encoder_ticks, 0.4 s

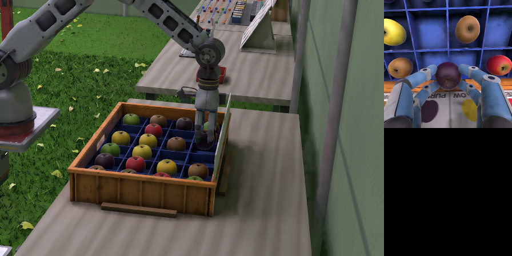R joints 6 41 84 0 55 -96, 931 -64 120, 1 0 -100, 0 100 0, 40, tips 19 -28 146, 18 28 146, -18 27 146, -18 -25 146. Torso joints 378. Base. Camera 1075 -1788 797, -10 93 -35, 99 13 6
2114,2512,3005,2049,2670,961,40,19,-28,146,18,28,146,-18,27,146,-18,-25,146,378,0,0,2048

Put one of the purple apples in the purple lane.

2156,2552,3004,2048,2631,918,25,18,-11,141,18,2,137,-18,2,137,-18,1,137,378,0,0,2048
